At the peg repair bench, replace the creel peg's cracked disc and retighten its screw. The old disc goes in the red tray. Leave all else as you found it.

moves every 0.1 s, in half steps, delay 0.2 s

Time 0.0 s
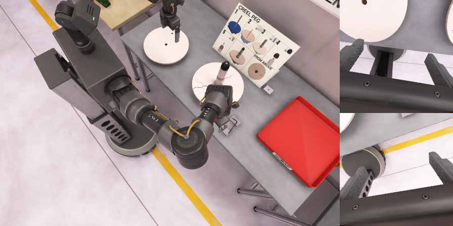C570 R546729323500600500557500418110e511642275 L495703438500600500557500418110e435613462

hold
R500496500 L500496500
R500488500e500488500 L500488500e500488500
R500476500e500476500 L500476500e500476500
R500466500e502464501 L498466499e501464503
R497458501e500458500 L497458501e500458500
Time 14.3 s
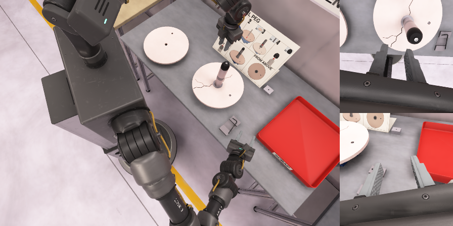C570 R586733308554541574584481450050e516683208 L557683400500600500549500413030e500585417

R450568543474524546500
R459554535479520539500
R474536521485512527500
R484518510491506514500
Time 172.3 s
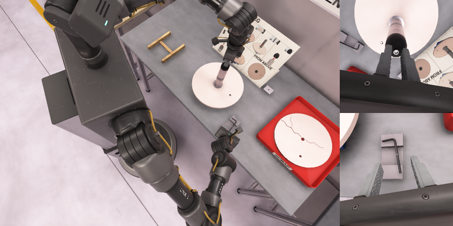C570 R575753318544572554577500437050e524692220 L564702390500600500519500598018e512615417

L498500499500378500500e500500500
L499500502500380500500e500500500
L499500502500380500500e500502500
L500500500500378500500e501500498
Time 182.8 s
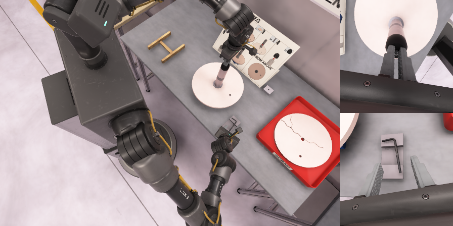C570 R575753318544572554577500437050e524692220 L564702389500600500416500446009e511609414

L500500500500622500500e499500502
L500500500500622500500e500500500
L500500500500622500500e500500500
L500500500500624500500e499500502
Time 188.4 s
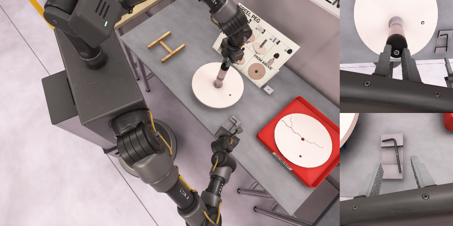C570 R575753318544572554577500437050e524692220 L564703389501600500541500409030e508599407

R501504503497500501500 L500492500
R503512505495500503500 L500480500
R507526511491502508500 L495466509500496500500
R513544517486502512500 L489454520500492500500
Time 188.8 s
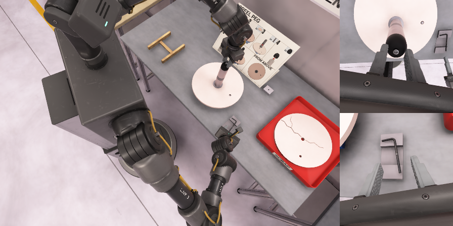C570 R576754318543573553577500437037e524693221 L564701389501600500541500409030e508598407

R515548524486500512500 L481448534500488500500
R516546522488500511500 L473452546499484502500
R513538519492500506500 L473462544499484502500
R510528514495500503500 L480474529500488500500
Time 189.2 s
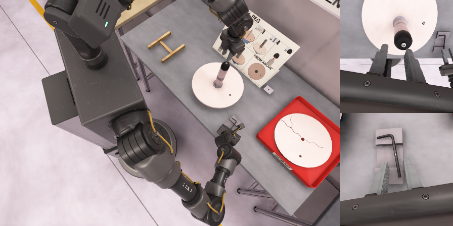C570 R579763322537581546577501436026e529697231 L560691396501600500548500412030e503590412

R506520508 L489484515e489482507
R505510504
R504506501
L500500500499498502500
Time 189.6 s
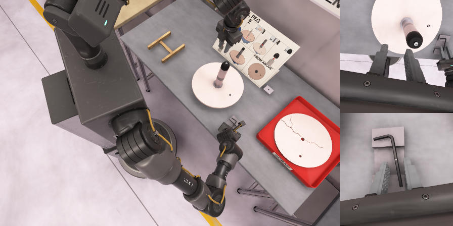C570 R580768325536582544577500436026e530700236 L558687400501600500553499415030e500586415

hold
R499498502500500500474 L499500502500500500500
hold
hold
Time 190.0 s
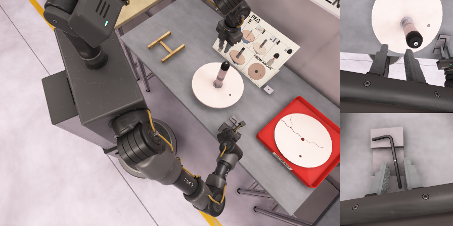C570 R581768325536582544577500436026e530700236 L558687400500600500553500415030e500586415

hold
hold
hold
R500500500
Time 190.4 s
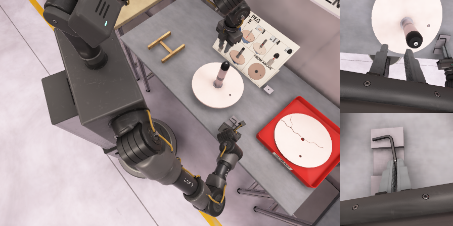C570 R581768325536582544577500436005e530700236 L558687400500600500553500415030e500586415

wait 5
L502500501
hold
hold
R500498500
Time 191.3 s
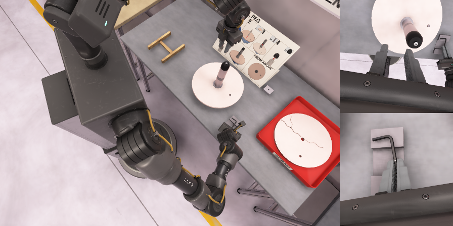C570 R581768325536582544577500436005e530700236 L558687400500600500553500415030e500586415

R500492500
R499480502501500498500
R500462506502498494500
R502448513504492489500
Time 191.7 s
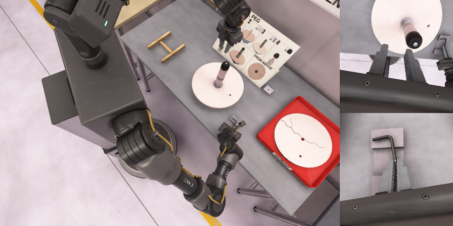C570 R581766325537582544577500436005e530699235 L558687400500600500553500415030e500586415

R503442528510482476500
R505442544514472463500
R504442552517466455500
R504442552518466451500
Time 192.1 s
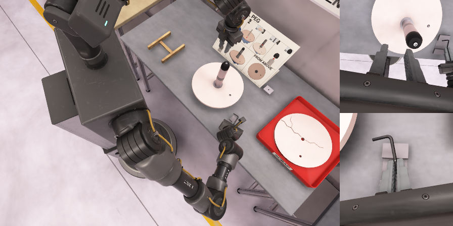C570 R581755330543573553583490445005e529698232 L558687400500600500553500415030e500586415

R504440554518466451500
R502440553518466451500
R501440555520464452500
R499440554520464452500
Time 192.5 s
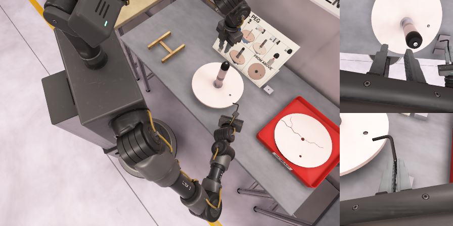C570 R582743342549549573587466465005e526700232 L558687400500600500553500415030e500586415

R499438554519462454500e518496516
R499436554517462455500
R497436554516460457500
R495434555517458459500
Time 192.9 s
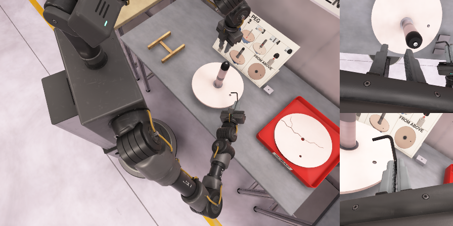C570 R582730353538523590578441481005e529700235 L558687400500600500553500415030e500586415

R495434553517456461500
R495434553515456461500
R496434551512454462500
R495432553514452464500
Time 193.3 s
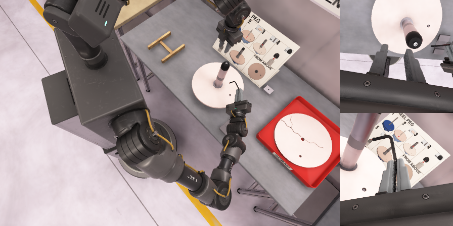C570 R581716364512503599561421495005e539696243 L558687400500600500553500415030e500586415

R496432551514452464500
R494436551512452464500 L499500502
R494434551512452462500
R494434551512452462500
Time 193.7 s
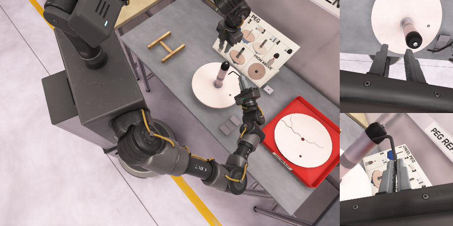C570 R580702375477495597538408504005e552685259 L558687400500600500553500415030e500586415

R493438548512454462500
R493440546514454464500
R493458540511462472500
R489478534507474479500
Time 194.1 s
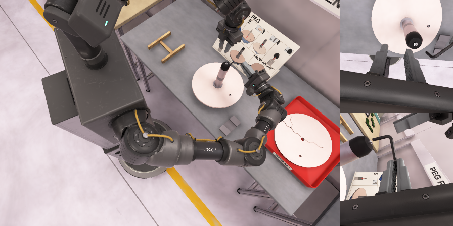C570 R579689385445496583510401502005e563667283 L558687400500600500553500415030e500586415

R485504527504486489500
R483520520
R488524511
R493516508
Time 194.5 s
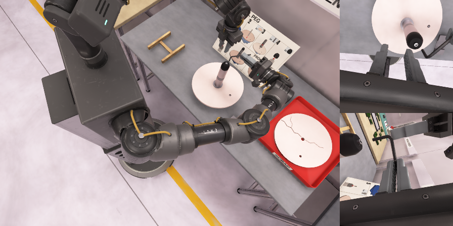C570 R577688391435500576500400500005e563662297 L558687400500600500553500415030e500586415

hold
R497502503
hold
hold
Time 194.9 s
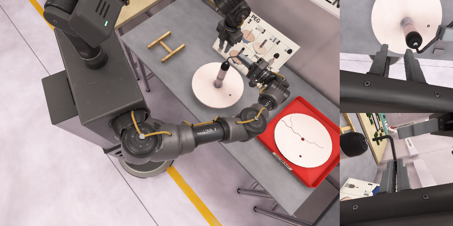C570 R576691392435500576500400500005e562663298 L558687400500600500553500415030e500586415

hold
hold
R501502498
R501504498
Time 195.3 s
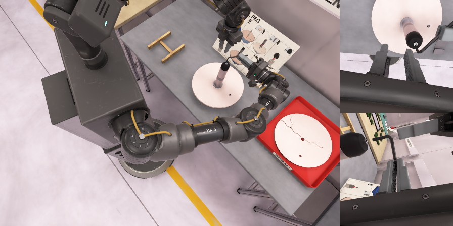C570 R576691392435500576500400500005e562663298 L558687400500600500553500415030e500586415

R501506498498502499500
R501508498
R501510496
R501510498
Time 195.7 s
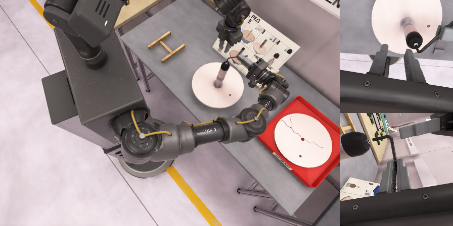C570 R576692392435500576500400501005e562663298 L558687400500600500553500415030e500586415

R500508500
R500506500
R500506500
hold
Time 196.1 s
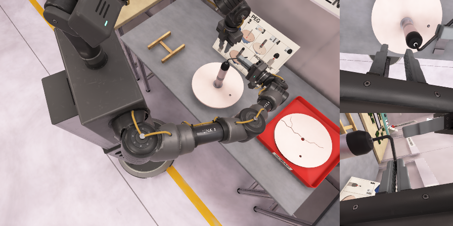C570 R576693392436500576500400500005e562664299 L558687400500600500553500415030e500586415

R498502499
hold
hold
hold
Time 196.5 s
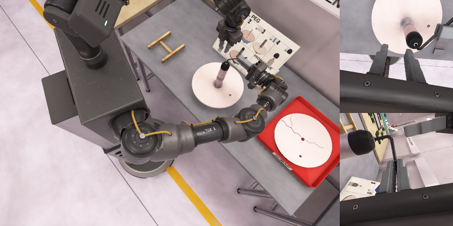C570 R576694392436500577500400500005e562665299 L558687400500600500553500415030e500586415

R499500497498506499500
R500500494498512499500
R499500489500518500500
R500500487500524500500
R501500485500526500500
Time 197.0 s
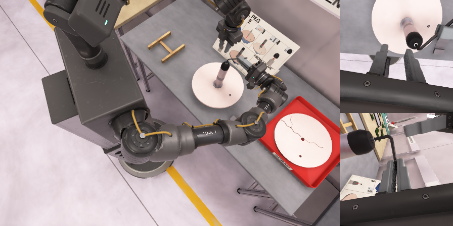C570 R577694391440501580500400501005e563667290 L558687400500600500553500415030e500586415

R499500485500528500500
R499500485500528500500
R499500485498528499500
R497500484498526499500
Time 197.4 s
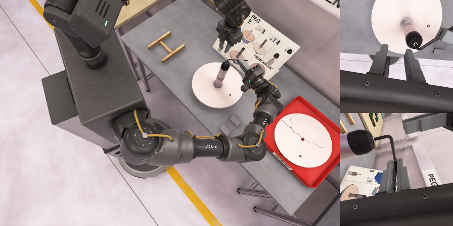C570 R577694389458500591500400500005e561674274 L558687400500600500553500415030e500586415

R497502484500526500500
R497502484500526500500
R497502484500526500500
R495500484500526500500
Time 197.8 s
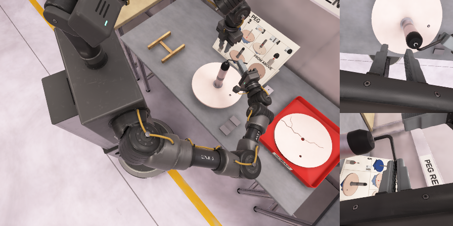C570 R576694386477500597500400501005e557680262 L558687400500600500553500415030e500586415

R495500484500526500500
R493500483500526500500e481516467
R493500483500526500500
R492500485500526500500
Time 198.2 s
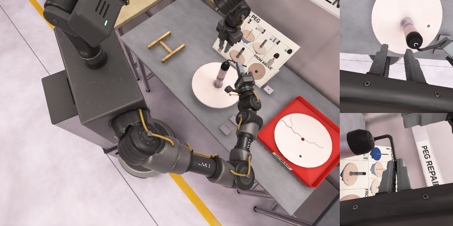C570 R575694384497501600500400501005e552684255 L558687400500600500553500415030e500586415

R492500485499526502500
R490500484499526502500
R490500484500526500500
R490500486500526500500
